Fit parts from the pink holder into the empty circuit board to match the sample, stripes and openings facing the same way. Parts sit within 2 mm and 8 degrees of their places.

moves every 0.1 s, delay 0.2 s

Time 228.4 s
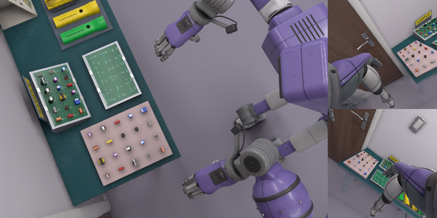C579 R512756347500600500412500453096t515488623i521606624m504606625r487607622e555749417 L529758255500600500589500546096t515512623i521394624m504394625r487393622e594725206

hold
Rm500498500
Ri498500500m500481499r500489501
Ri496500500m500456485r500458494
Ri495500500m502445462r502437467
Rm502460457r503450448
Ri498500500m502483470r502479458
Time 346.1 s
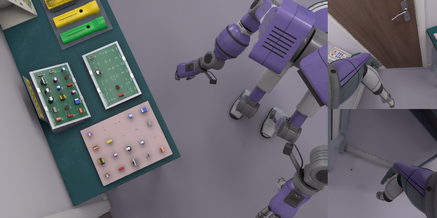C579 R525908369495600500400495495015t515526624i515568626m506544575r490541566e592807404 L574757239500600500553500585096t515512623i521394624m504394625r487393622e654726230

hold
R500502500 L500503500e498506499
R501506501e507508495 L500507500e496515497
R501510501e510513492 L500512500e494523496
R500515501e510517492 L500516500e494528495
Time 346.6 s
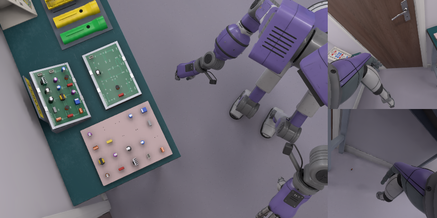C579 R525908369496600500400496495015t515526624i515568626m506544575r490541566e592807404 L574758239500600500553500585096t515512623i521394624m504394625r487393622e654726229

R500519501e508521492 L499520499e493532495
R501524501e507524490 L499524500e493534495
R500526500e506525487 L500527500e493535495
R500525500501500500500e505524488 L500526500e494533495
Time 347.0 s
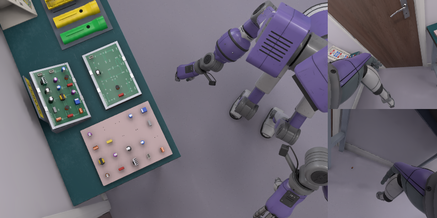C579 R526917369496600500400496495015t515526624i515568626m506544575r490541566e597817399 L573767239500600500553500585096t515512623i521394624m504394625r487393622e651741227

R500522500e504522492 L500523499501500499500e494529495
R500520500e503521495 L500520500e494527496
R500521500e503521495 L500521500e494529495
R500521500e502521494 L499522500e494528495
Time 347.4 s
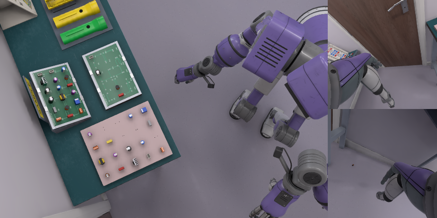C579 R526926370496600501400496495015t515526624i515568626m506544575r490541566e598824396 L573776239501600501553499585096t515512623i521394624m504394625r487393622e649752225

R500522500e502521494 L500522499e494528495
R500522500e502521494 L500521500e494528495
R500521500e502521495 L500521500e494527495
R500520500e502520496 L499521500e494526495
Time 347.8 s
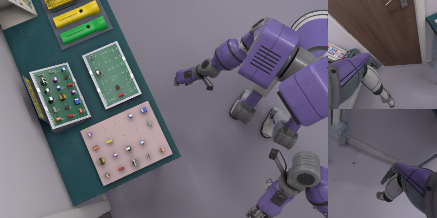C579 R526935369496600501400496495015t515526624i515568626m506544575r490541566e599833393 L573785239501600501553499585096t515512623i521394624m504394625r487393622e647763223

R500519500e502519497 L500519500e494524495
R500522500e502521495 L500522500e495524495
R500521499e502521495 L500521500e496521494
R500520499e502521496 L500520499e497519494
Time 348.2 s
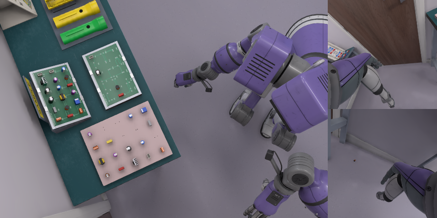C579 R526944370496600501400496495015t515526624i515568626m506544575r490541566e600842392 L573794239501600501553499585096t515512623i521394624m504394625r487393622e644775221

R500520500e501521497 L500520500e498517494
R500522500e501521496 L500521500e498517494
R499522500e501521495 L500521500e498518494
R500521500e501521495 L500521500500500500500e498518494
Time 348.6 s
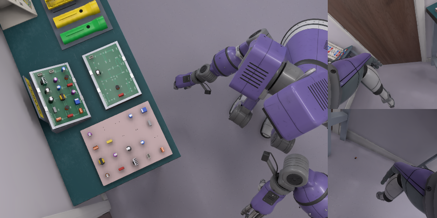C579 R526953369496600501400496495015t515526624i515568626m506544575r490541566e600851390 L573803239501600501553499585096t515512623i521394624m504394625r487393622e643783219

R500520499e501520496 L500520500e498517495
R500520499e501520495 L500520500e498517495
R499520499e501520495 L500519500e497516495
R499520500e501520495 L500520501e497517495
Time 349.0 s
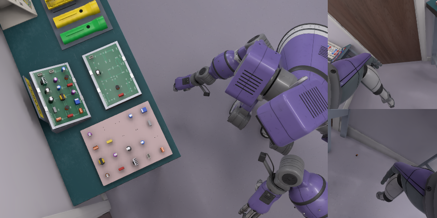C579 R526961369496600501400496495015t515526624i515568626m506544575r490541566e600859388 L573812239500600500553499585096t515512623i521394624m504394625r487393622e642790217

R499521499499500500500e500521494 L501520501e498517495
R500521499e500520493 L501520501e498517496
R500520499e500519493 L500518500499500500500e498516496
R500516500e501516495 L500515501e497514497
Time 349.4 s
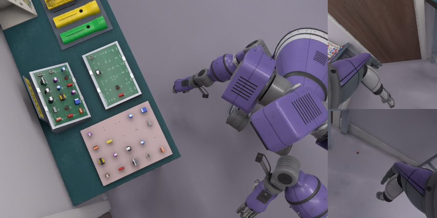C579 R525970369496600500400496495015t515526624i515568626m506544575r490541566e601868386 L574820239501600500553499585096t515512623i521394624m504394625r487393622e641797215

R500512500e501512497 L500512501e498512498
R500507500e501508498 L500508501
R500504501e500504498
hold
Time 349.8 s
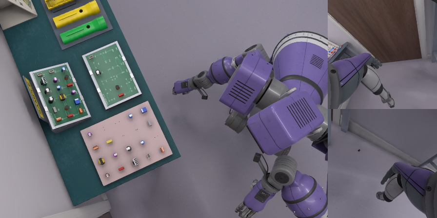C579 R525976369496600500400496495015t515526624i515568626m506544575r490541566e601875384 L574826239501600499553500585096t515512623i521394624m504394625r487393622e640803213

R500500500
hold
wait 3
Re497498505
hold
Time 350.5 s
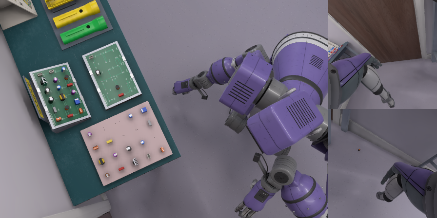C579 R525977369496600500400496495015t515526624i515568626m506544575r490541566e601876383 L574827239501600500553500585096t515512623i521394624m504394625r487393622e639804213

Re496498505
hold
hold
hold
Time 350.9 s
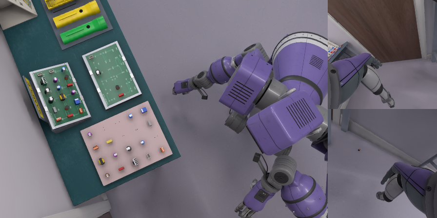C579 R525977369496600500400496495015t515526624i515568626m506544575r490541566e600875385 L574827239501600500553500585096t515512623i521394624m504394625r487393622e639804213

hold
B500499502
B499496505
B497493511
B496489516
B495486521
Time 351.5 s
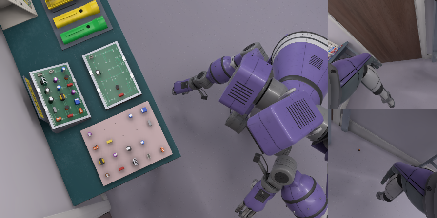C579 R525977369496600500400496494015t515526624i515568626m506544575r490541566e599875385 L574827239501600500553500585096t515512623i521394624m504394625r487393622e640804214

B494482526
L500500500 B492479531
B491476536
B491473540
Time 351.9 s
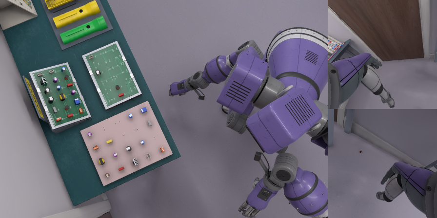C579 R520977367496600500401496488015t515526624i515568626m506544575r490541566e593875388 L577827241501600500548500588096t515512623i521394624m504394625r487393622e644804219

B491470543
B490468546
B488465551
B488464554
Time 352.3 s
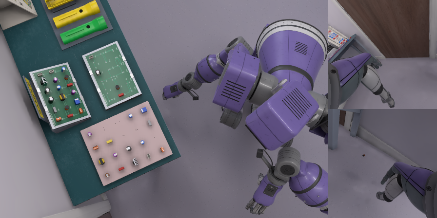C579 R511977362496600499403496477015t515526624i515568626m506544575r490541566e581875392 L582827243501600500537500593096t515512623i521394624m504394625r487393622e651804229

B488463555
B488461557
B487460558
B487460559
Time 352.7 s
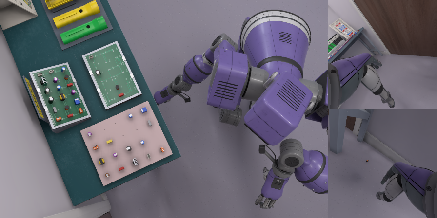C579 R500977355496600499407496462015t515526624i515568626m506544575r490541566e565875394 L588827248501600500522500597096t515512623i521394624m504394625r487393622e659804245

B487459561
B487459560
B487459560
B488460559
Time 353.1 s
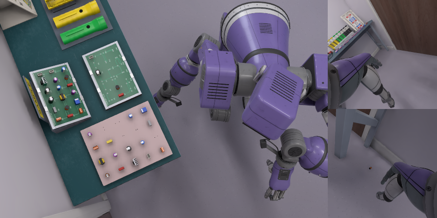C579 R489977344496600498415496447015t515526624i515568626m506544575r490541566e546875395 L594827255501600500505500600096t515512623i521394624m504394625r487393622e664804264

B488460559
B488461556
B488463553
B488465551
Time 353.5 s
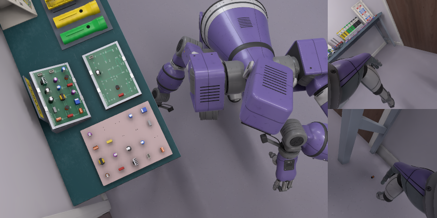C579 R478977330497600497427496431015t515526624i515568626m506544575r490541566e522875390 L599827263501600500486500599096t515512623i521394624m504394625r487393622e666804288

B489468548
B490470546
B491473541
B492475536
